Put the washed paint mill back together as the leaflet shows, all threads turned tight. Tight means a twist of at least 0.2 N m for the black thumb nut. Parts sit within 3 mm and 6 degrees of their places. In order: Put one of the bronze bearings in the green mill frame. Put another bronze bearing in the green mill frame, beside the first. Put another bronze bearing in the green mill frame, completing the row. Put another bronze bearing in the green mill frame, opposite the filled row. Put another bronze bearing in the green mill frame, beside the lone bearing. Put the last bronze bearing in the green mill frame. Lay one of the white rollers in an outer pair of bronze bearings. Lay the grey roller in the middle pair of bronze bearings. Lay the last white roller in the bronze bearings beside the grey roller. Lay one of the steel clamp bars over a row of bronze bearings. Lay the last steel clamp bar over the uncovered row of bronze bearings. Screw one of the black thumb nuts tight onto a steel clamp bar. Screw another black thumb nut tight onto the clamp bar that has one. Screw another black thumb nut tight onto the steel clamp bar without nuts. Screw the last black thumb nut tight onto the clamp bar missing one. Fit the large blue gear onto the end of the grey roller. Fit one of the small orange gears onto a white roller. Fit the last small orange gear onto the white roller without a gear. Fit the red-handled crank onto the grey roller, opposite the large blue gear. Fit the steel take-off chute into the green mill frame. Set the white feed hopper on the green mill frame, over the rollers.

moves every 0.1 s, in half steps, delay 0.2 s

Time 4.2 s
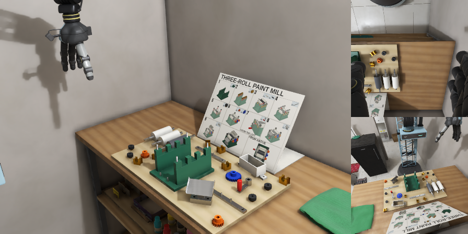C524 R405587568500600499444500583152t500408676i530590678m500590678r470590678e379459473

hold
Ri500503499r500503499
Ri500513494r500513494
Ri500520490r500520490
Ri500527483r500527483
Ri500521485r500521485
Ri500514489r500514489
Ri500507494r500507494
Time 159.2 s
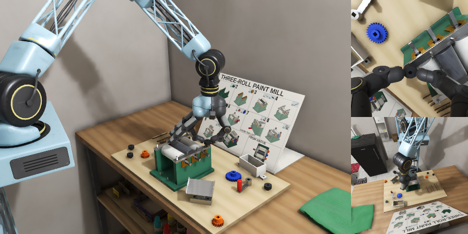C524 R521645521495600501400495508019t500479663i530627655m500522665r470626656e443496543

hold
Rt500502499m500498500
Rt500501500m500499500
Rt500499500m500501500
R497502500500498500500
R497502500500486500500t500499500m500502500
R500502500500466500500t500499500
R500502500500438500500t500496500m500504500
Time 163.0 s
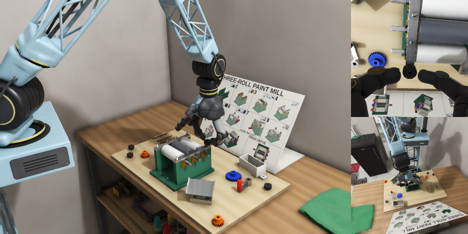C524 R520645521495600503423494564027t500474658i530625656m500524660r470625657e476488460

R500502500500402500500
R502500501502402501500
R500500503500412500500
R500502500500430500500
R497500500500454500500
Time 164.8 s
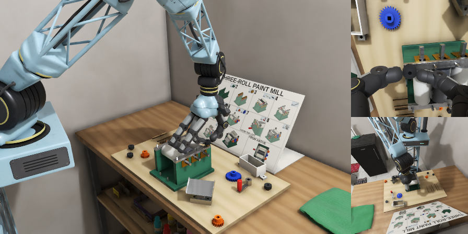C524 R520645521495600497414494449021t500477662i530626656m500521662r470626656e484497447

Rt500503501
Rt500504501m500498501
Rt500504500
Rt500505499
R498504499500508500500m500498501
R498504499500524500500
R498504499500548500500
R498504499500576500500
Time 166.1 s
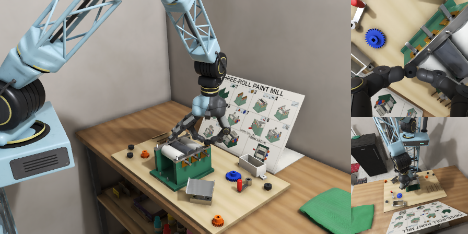C524 R520645521495600502408494538019t500479663i530626656m500521665r470626656e478489457

R498502499500604500500t500502499
R498502499500602500500t500505499
R500500500500602500500
R500500500500602500500
R499500502500602500500t500502500
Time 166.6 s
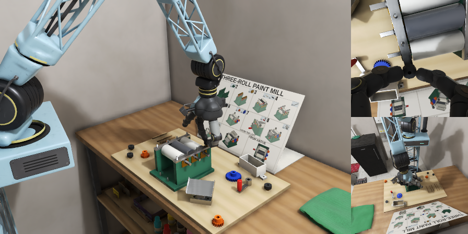C524 R520645520498600505481495598019t500478663i530626656m500521665r470626656e471483470

R499500502500602500500t500503499
R500500503498602499500t500505498m500498500
R500502503498600499500t500506498
R500502503500600500500
R500500503500602500500
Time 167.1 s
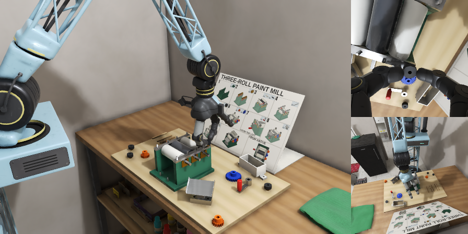C524 R520645520503600504564495577019t500479663i530626656m500521665r470626656e465479483

R500500503500602500500
R502502504498602499500
R503502502497602500500
R503502502499602502500
R503502502500604500500
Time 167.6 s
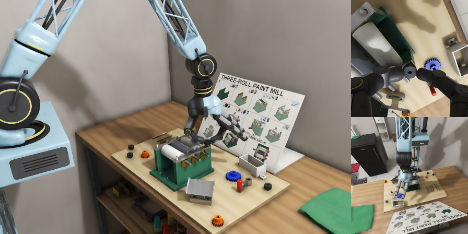C524 R520645520505600500599495490019t500479663i530626656m500522666r470626656e458478500

R504502501498606499500
R502502501497608500500e483518559
R503502500499608502500
R504502498500606500500t500500501
R503502500498604499500t500500499
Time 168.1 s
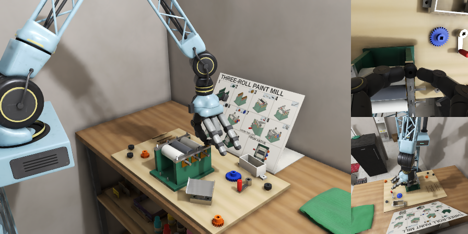C524 R520645521502600496544495410019t500480663i530626656m500522666r470626656e452481516

R501502498499604502500m500498500
R501504498499602502500t500500499
R501502498500602500500t500502499
R500502500500602500500t500503499
R501502498499602502500
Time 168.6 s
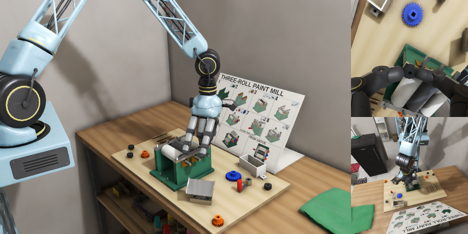C524 R520645521497600496449495414020t500478663i530626656m500522666r470626656e448487529

R501502498499600502500
R498502499500586500500
R498502499500568500500
R498502499500540500500
R499502502500514500500
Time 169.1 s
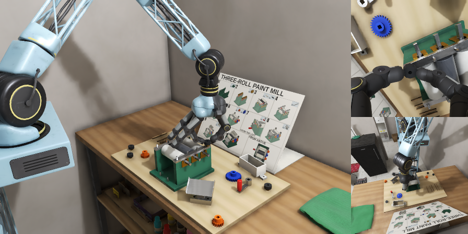C524 R521645520495600500400495493019t500479663i530626656m500522666r470626656e444495541

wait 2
Rt500501500m500499500
Rt500501500
Rt500499500m500501500
R500502500500496500500
R500502500500484500500t500498500m500502500
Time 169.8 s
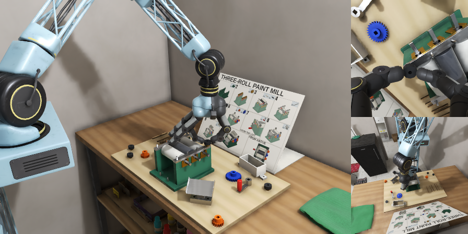C524 R521645521495600500400495499020t500479663i530626656m500522666r470626656e444495542

R500502500500466500500
R497500500500436500500t500495500m500504500
R498500499500410500500t500493498m500505497
R500500500500400500500t500492496i500499501m500502495r500499501
R500500500500398500500t500498496m500499496
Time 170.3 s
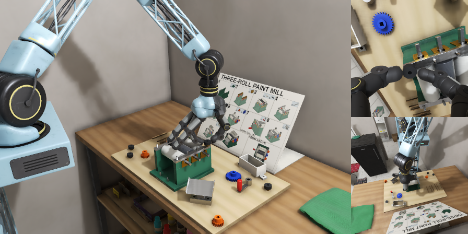C524 R520645521495600498407495463027t500475663i530626656m500525666r470626656e445493539

R499498502500398500500t500502497m500497497
R500498500500398500500
R500500500500398500500t500503499
R500500500500398500500m500499499
R498498499500398500500
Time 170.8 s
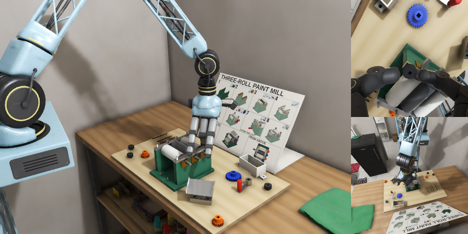C524 R520645521499600495489495401028t500473659i530625656m500524661r470625656e449486526

R498498499500398500500
R498500499500396500500
R498500499502394501500
R498500499502394501500
R501498498501396498500
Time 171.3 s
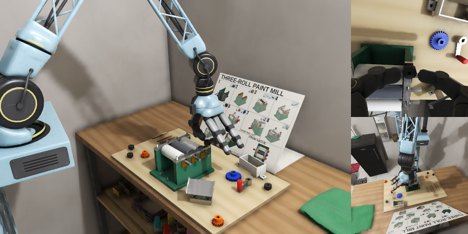C524 R520645521503600495571495429026t500474658i530625656m500524660r470625656e452481515

R498500499500398500500
R498500499502398501500
R501500498502398501500
R502498497502400501500
R501500498500400500500
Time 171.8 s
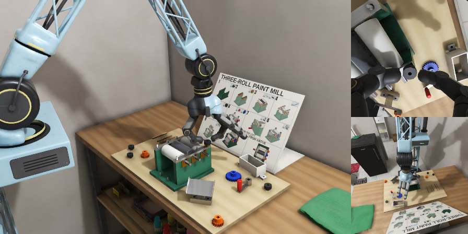C524 R520645521505600500598495521026t500474658i530625656m500524660r470625656e458478499

R501500498500398500500
R500500497502398501500
R501500498502400501500
R501502498502400501500
R500502500500402500500
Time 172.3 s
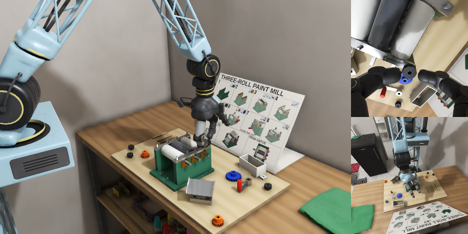C524 R520645520502600504537495593026t500474658i530625656m500524660r470625657e465479482

R500500500500418500500
R500500500500442500500
R502500501500470500500
hold
R500500500502500501500
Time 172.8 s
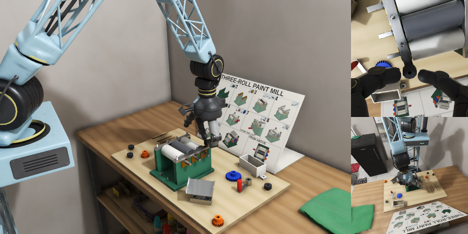C524 R520645520498600504463495593026t500474658i530625656m500524660r470625657e472483468

hold
R500500500500500500500
hold
Rt500501500m500498500
Rt500504500m500495500
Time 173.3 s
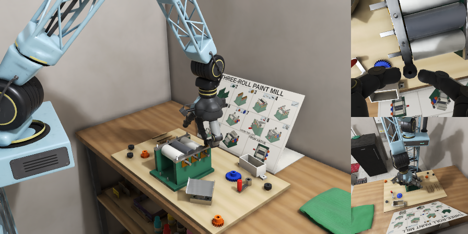C524 R520645521498600505463495593026t500474658i530625656m500524660r470625657e472484467

Rm500495500
Rt500504499m500495500
Rt500504499m500495500
Rm500500499
Rt500501499i500499501m500495498r500499501
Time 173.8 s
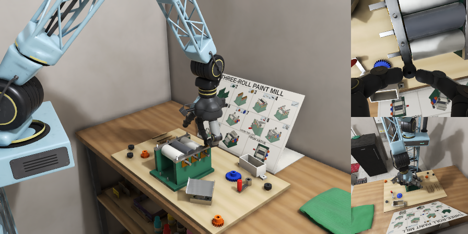C524 R520645521498600505463495593017t500478658i530625656m500519661r470625657e472484468

Rt500506496i500494505m500486493r500495504
Rt500511493i500493506m500478487r500493506
Rt500513492i500493506m500476485r500493506
R500500497500502500500t500514492i500492506m500475485r500492506
R500500497500516500500i500492506r500492506
R498500499500534500500i500492506r500492506
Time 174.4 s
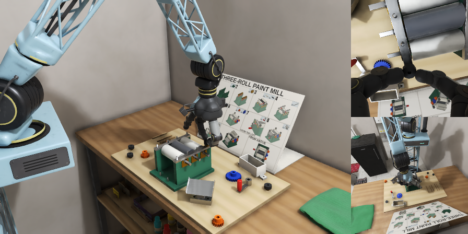C524 R520645521498600505463495593017t500478658i530618663m500519660r470618663e472484468

R498500499500564500500i500492505r500492505
R498500499500592500500i500492505r500492505
R498502499500604500500i500493504r500493504
R498502499499606502500i500493504r500493504
R497500500499606502500
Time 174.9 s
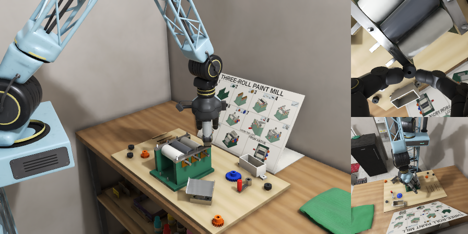C524 R520645521501600505518495598017t500479658i530605671m500519661r470606671e469481475

R497500500500606500500i500495502r500495502
R497502500500604500500
R497502500499604502500i500497501r500497501
R499502502499606502500i500497501r500496501
R499502502499608502500
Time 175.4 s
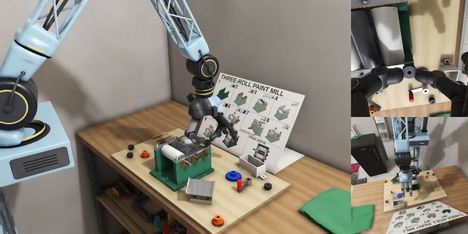C524 R520645520504600502593496538017t500479658i530598675m500519661r470598675e462478491

R499502502499596502500
R499502502499574502500
R499502502499544502500
R499502502500518500500
hold
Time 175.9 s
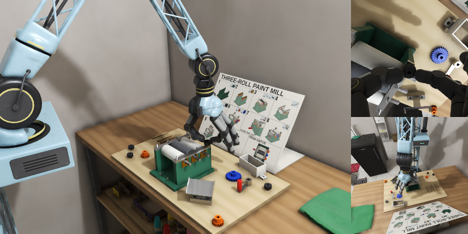C524 R520645520502600498590497456017t500478658i530595676m500519660r470594676e456480506

hold
R499502502500518500500
R499502502500542500500
R499502502500564500500
R499502502500580500500
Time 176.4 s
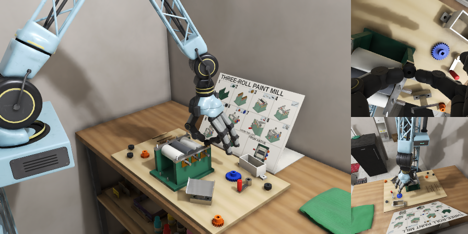C524 R520645520502600498583497444017t500478658i530595676m500519660r470594676e455480508

R500502503500586500500
R500502503500588500500
R499502502500580500500
R499502502500568500500
R499502502500552500500
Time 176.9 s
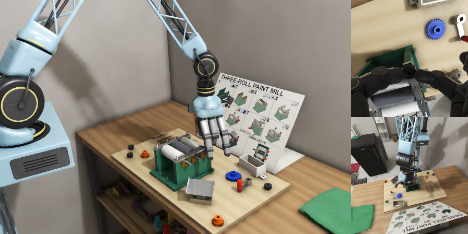C524 R520645520500600497522497403016t500479658i530595676m500519660r470594676e451483518

R499502502500538500500
R499502502500522500500
hold
hold
R499500502t500511494m500481490
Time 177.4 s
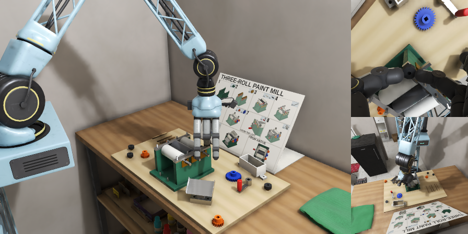C524 R520645520499600497487497401017t500478658i530595676m500519661r470594676e449485524

Rt500504498m500493497
Rt500499500m500501500
hold
Rt500498500
Rm500501500
Rt500496500i500504498m500504500r500504498
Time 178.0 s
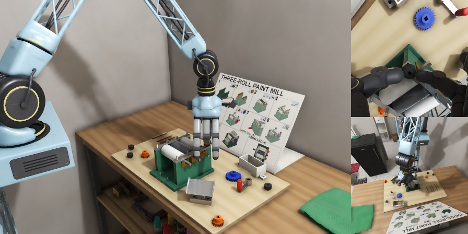C524 R520645521499600497487497401018t500478658i530595676m500520661r470594676e449485524

Rt500496500i500512494m500506500r500512494
Ri500517491m500504500r500516491
R500498500i500516490r500520488
R500492500i500515489m500500499r500514491
R505484496i500513490m500499499r500509494
R525484481500502500500r500507495
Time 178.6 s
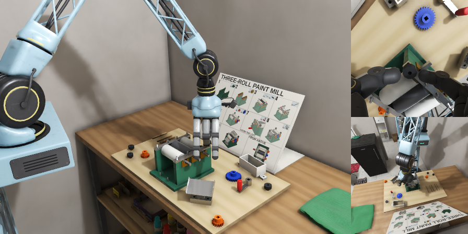C524 R520645521499600497487497401027t500474658i530611668m500525661r470610667e449485524

R550492464500504500500i500505496r500506495
R577514447502510501500r500505496
R594530436502518501500
R600542431503520500500t500501500
R597546432501522498500
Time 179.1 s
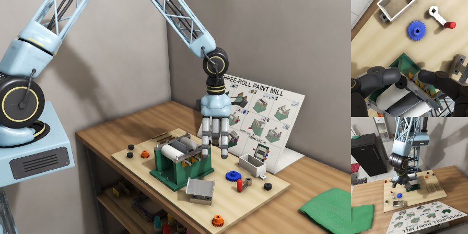C524 R530643514499600498483497402027t500473658i530624658m500524660r470623658e455487522

R594548432501522498500
R594550436502520497500
R580548446502516497500
R559540458502512497500
R538532473502508497500
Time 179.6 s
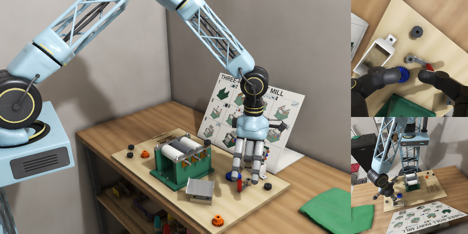C524 R559657494498600499462499407027t500474658i530624657m500524660r470625657e481509514

R523524485
R513516492
R504510498
R500504500498500499500
R500502500
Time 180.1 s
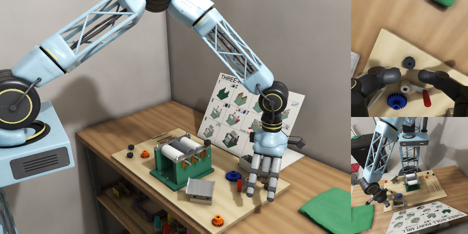C524 R567664489499600501458500409027t500474658i530624657m500524660r470625657e487515511

hold
hold
R500510500
R500522500
R500528500
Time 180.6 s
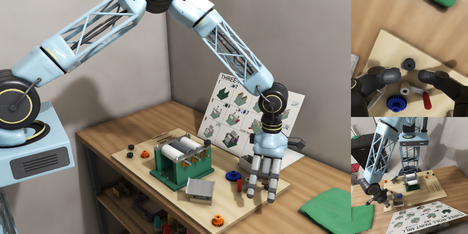C524 R567665489499600500458500409027t500474658i530624657m500524660r470625657e487516511

R500526500
R500518500
R500512500
hold
hold
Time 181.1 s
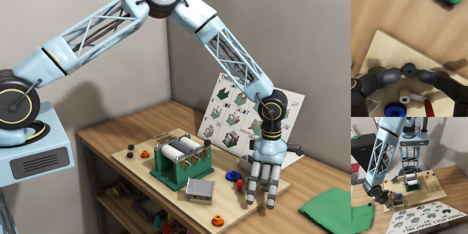C524 R567671489499600500458499409027t500474658i530624657m500524660r470625657e489520511

hold
Rt500503500m500497500
Rt500507500m500493500
Rt500510500m500490500
Rt500500499m500499499
Rt500501498i500496503m500496497r500496503
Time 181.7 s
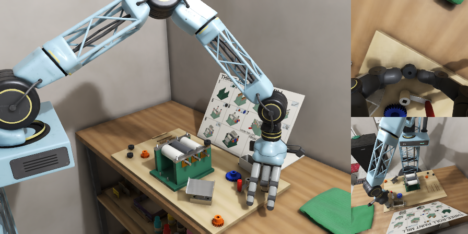C524 R567672489499600500458500409018t500478658i530624657m500520660r470625657e489520511

Rt500502497i500493506m500495496r500493506
Rt500504498i500492506m500494498r500492506
Rt500505498i500492506m500493498r500492506
R500496500i500492506m500492497r500492506
R497488500t500506497i500492505m500491496r500492505
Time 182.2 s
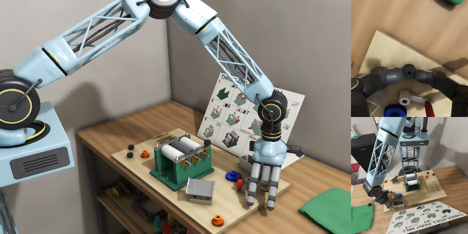C524 R567672489499600500458500409018t500478658i530618662m500519659r470619662e489520511

R484474501500494500500t500507497i500492505m500490496r500492505
R462460505500482500500i500492505m500489495r500492505
R437452509500462500500t500508496i500493504r500492504
R416452512500438500500i500492504m500488494r500492504
R408456513500424500500i500492504r500492504
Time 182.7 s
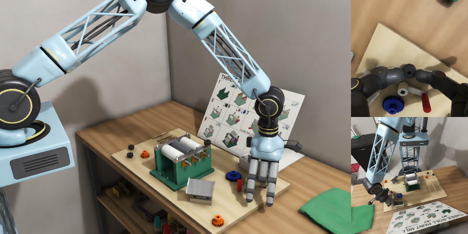C524 R563667489500600500464500407017t500478658i530606670m500519660r470606670e486514511

R410462513499418502500
R416466512499418502500
R421468511500420503500
R423468509500420503500i500498501r500498501
R424470510499420502500
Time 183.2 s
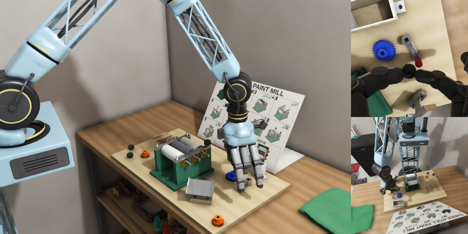C524 R540656493501600500532499405017t500478658i530596675m500519660r470596675e473492502

R422472513499418502500
R420472512498418503500
R417470510499420502500
R411470511500420503500
R413472512500428503500
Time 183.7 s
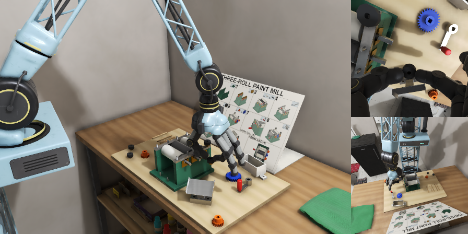C524 R518647496501600499589499455017t500478658i530595676m500519660r470595676e460478492

R423476512499442502500
R440484509499458502500
R457492506500474503500
R473498503500486503500
R484500501
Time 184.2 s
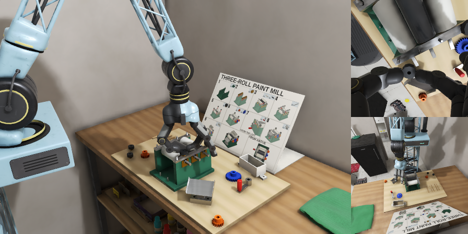C524 R496640499501600499599499517017t500478658i530595676m500519660r470595676e446467485

R490500503
hold
hold
hold
R501502498502500501500
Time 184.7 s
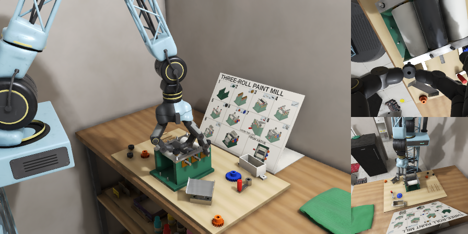C524 R493640499500600499598500521017t500478658i530595676m500519660r470595676e445467485

R503504500
R502506501500500503500
R499504502
R500504500500500500500
hold
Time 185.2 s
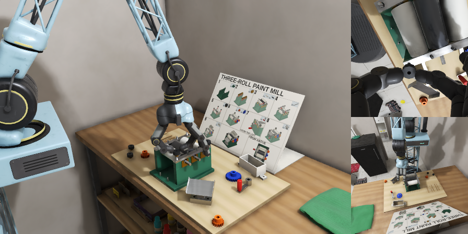C524 R493641499498600500598502521017t500478658i530595676m500519660r470595676e447467484

R500504500
R500504500
R500504500
R500504500
R500504500
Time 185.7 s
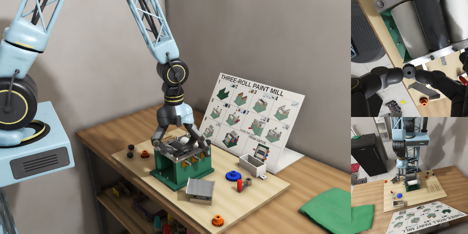C524 R493642499499600500598501521017t500478658i530595676m500519660r470595676e448468485

hold
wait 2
R500502500
R500504500
R500506500
R500504500500502500500
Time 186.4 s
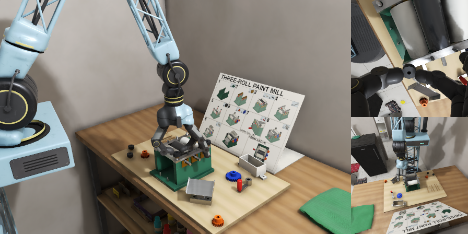C524 R493643499499600500598501521017t500478658i530595676m500519660r470595676e449468485

R501502498500516500500
R501502498500534500500
R501502498500566500500
R501502498500596500500
R501502498498610499500
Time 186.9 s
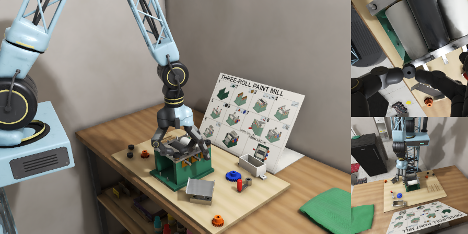C524 R493644499498600500600502509017t500478658i530595676m500519660r470595676e449469486

R501502498498612499500
R501502498500612500500
R501502498500612500500
R501502498498612499500
R500502500498612499500
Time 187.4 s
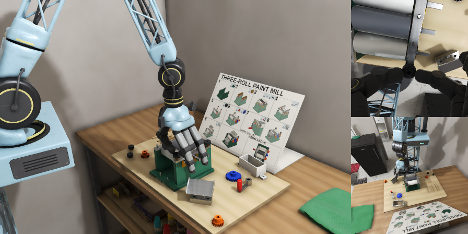C524 R493644499499600501554502416017t500478658i530595676m500519660r470595676e445470499

R501502498500610500500
R501502498500608500500e487512547
R501502498497606500500
R501502498499606502500
R501502498500604500500
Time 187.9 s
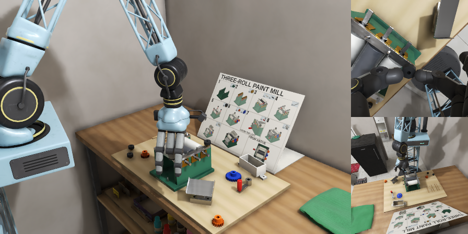C524 R493644499500600501464501407017t500478658i530595676m500519660r470595676e441472509

R501502498500602500500
R501502498497602500500
R501502498499600502500
R501502498500590500500
R501502498500574500500
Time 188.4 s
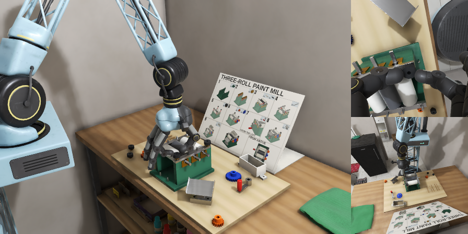C524 R493644499500600500402500478017t500478658i530595676m500519660r470595676e436477524

R501502498500552500500
R501502498500526500500
hold
hold
Rt500507496m500490495
